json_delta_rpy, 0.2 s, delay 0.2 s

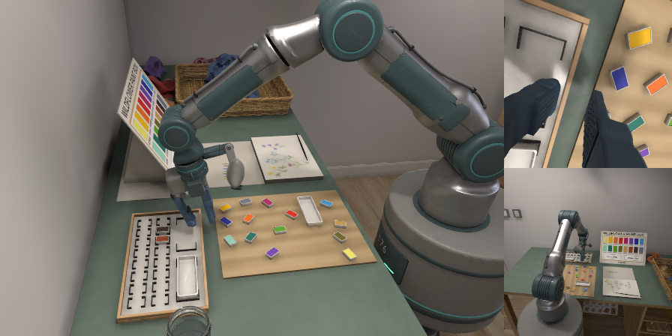R 613 -84 58, -22 0 -98, -98 -1 22, 30. Base. Camera 651 634 671, -16 -82 -55, -98 17 4

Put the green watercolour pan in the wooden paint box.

{"arm": {"position": {"x": -50.2, "y": 6.0, "z": -0.6}, "rotation": {"roll": 0.1, "pitch": 0.5, "yaw": 0.8}}}
